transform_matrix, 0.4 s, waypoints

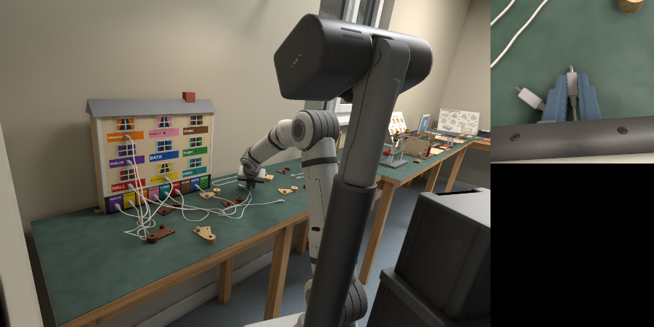R 689 -7 776, 60 -27 -76, -41 -91 0, 11. Base. Camera -331 391 1246, 89 -32 -32, -31 -95 9
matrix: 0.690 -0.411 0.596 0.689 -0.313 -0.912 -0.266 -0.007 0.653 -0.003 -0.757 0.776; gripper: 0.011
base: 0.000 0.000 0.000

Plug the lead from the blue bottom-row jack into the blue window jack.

matrix: 0.735 -0.243 0.634 0.670 -0.183 -0.970 -0.160 0.005 0.653 0.001 -0.757 0.911; gripper: 0.000
